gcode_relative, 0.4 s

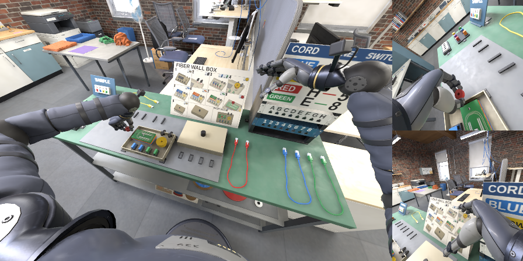R 586 -114 333, 12 75 -66, 95 11 30, 96, tips 15 -12 123, 21 106 124, 4 106 125, -13 107 122, -28 104 102. L 482 445 72, 1 0 -100, -5 -100 0, 18, tips 15 -29 124, 23 -62 125, 6 -62 125, -10 -42 56, -22 -42 51. Base. Camera 126 16 563, 64 14 -76, 21 -98 0

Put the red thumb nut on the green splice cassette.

T2 G91 G1 X-3.8 Y-65.2 Z9.7 A-0.3 B0.1 C15.0 S3.2
